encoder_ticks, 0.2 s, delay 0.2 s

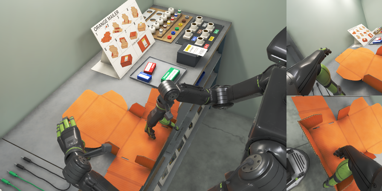R joints 38 13 -43 102 34 -109 22, 417 -55 857, -38 -20 -90, 79 43 -43, 93, tips 16 -14 122, 20 93 127, 4 96 125, -12 94 122, -27 95 107. L joints 40 30 -14 77 81 -55 -30, 635 202 976, 29 -52 -81, -73 42 -54, 96, tips 15 29 113, 21 -124 112, 4 -125 112, -12 -123 111, -29 -118 92. Torso joints 424. Base. Camera 119 696 1797, 34 -66 -67, -89 -46 0
2485,2194,1563,3212,2438,809,2304,93,16,-14,122,20,93,127,4,96,125,-12,94,122,-27,95,107,2503,2390,1886,2922,2971,1418,1707,96,15,29,113,21,-124,112,4,-125,112,-12,-123,111,-29,-118,92,424,0,0,2048

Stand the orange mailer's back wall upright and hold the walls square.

2481,2193,1557,3197,2439,810,2299,95,16,-10,123,21,99,125,4,98,125,-12,94,122,-27,95,107,2523,2394,1864,2915,2906,1391,1941,96,15,27,115,21,-123,113,4,-122,116,-12,-120,113,-28,-116,92,424,0,0,2048
